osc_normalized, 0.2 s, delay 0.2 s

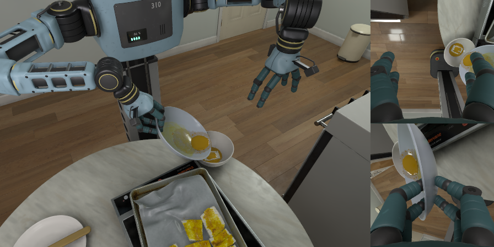R 384 -106 194, 19 44 -88, -36 -80 -48, 0, tips 18 -5 130, 19 9 129, -19 9 130, -19 -6 130. L 536 192 307, 0 0 -100, 0 -100 0, 112, tips 19 66 131, 19 -66 131, -19 -66 131, -19 66 131. Camera 868 -299 719, -60 36 -71, 51 86 0

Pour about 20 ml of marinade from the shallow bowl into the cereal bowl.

[-0.048, -0.087, -0.075, 0.151, -0.052, 0.014, 1.00, 0.000, 0.000, 0.000, 0.000, 0.000, 0.000, 0.000, 0.000, 0.000, 0.000, 0.000, 0.000, 0.000, 0.000, 0.000, 0.000, 0.000, 0.000, -1.00, 0.000, 0.000, 0.000, 0.000, 0.000, 0.000, 0.000, 0.000, 0.000, 0.000, 0.000, 0.000]
